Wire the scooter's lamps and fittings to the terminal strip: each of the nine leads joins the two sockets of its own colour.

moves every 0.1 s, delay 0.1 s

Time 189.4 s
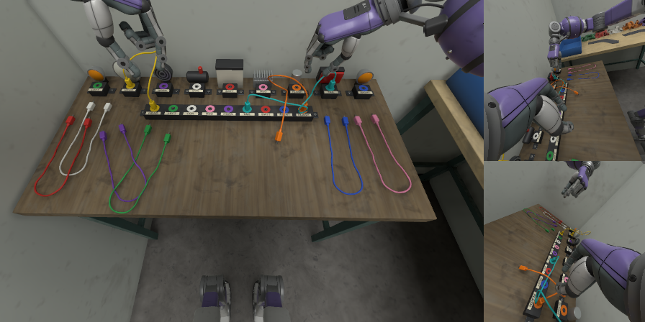C563 R544580349489599504402488513014t515527624i515568625m507543574r490541566e602548282 L461557323510597477409499458014t515474624i515433626m506456575r490460566e388526271 E500562

R485518489482505500500e490503509
R487520491482505500500
R488525491482505501500
R488532490482504500500
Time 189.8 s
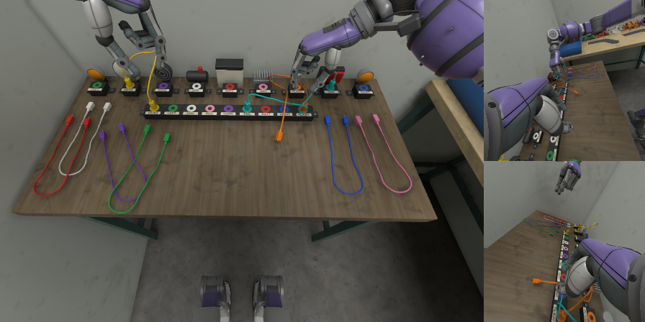C563 R537586343488597478403493523014t515527624i515568625m507543574r490541566e598549285 L461557323510597477409499458014t515474624i515433626m506456575r490460566e388526271 E500562

R490539491484504500500
R492544492487504500500
R495540494493502500500
R498533495
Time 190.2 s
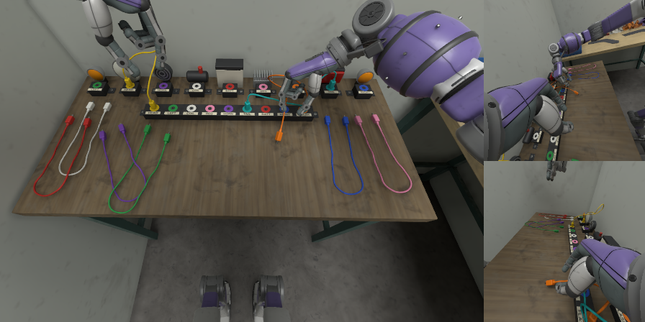C563 R533602338486589456405499530014t515527624i515568625m507543574r490541566e591556287 L461557323510597477409499458014t515474624i515433626m506456575r490460566e388526271 E500562

R499518498
R500506499
hold
hold
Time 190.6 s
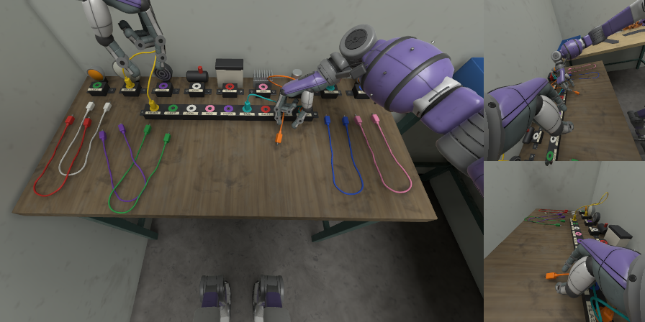C563 R532611337486588454405500530014t515527624i515568625m507543574r490541566e588560287 L461557323510597477409499458014t515474624i515433626m506456575r490460566e388526271 E500562

hold
hold
R499501499503500499500
R498502498505499498500e507497496
